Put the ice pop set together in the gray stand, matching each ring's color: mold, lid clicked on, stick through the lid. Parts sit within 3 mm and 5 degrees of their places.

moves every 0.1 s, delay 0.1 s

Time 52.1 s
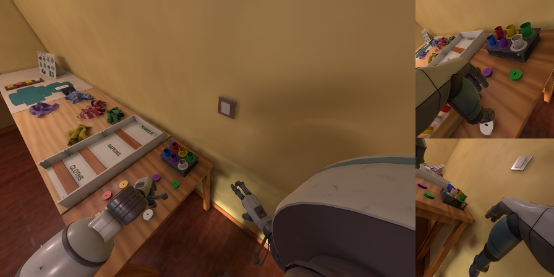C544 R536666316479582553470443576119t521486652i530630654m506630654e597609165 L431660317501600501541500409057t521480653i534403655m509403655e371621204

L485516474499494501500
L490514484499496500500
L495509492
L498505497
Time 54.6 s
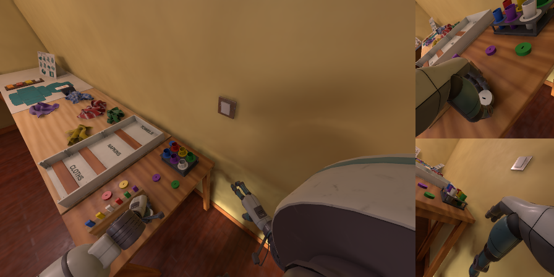C544 R536666316479582553470443576119t521486652i530630654m506630654e596609165 L425677307500600500549500413037t521471653i534415655m509413654e371622188

L508477519500504500500t503472492i498517495m500513496
L513477531499506500500e501501537
L518479542499507500500i498516496e504502547
L520481547500508500500e508503550
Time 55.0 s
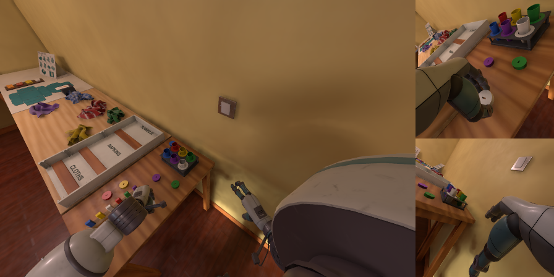C544 R536666317479582553470443576119t521486652i530630654m506630654e596610165 L429668317500600500544500410036t521471653i534416655m509413654e371623197

L521482548500509500500e510502549
L521482547500509500500e511500548
L520481547501509500500e511497548
L521483547501509500500e512495547
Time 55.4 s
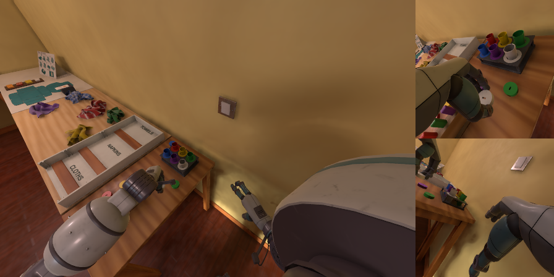C544 R536666317479582553470443576119t521486652i530630654m506630654e596610165 L438660337500600499531500405036t521471653i534416655m509413654e375623219

L521483548501509500500e513493546
L520482548501509500500e514490545
L518485543500508499500e514490540
L517487538500507499500e514491534
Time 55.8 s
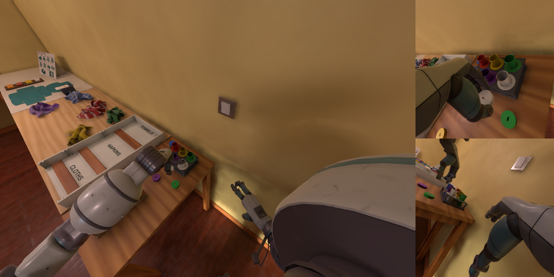C544 R536666316479582553470443576119t521486652i530630654m506630654e596609165 L447653358499600500518500402036t521471653i534416655m509413654e381620240

L513492529501505500500e511493525
L509497520501503500500
L504499510501502500500
hold
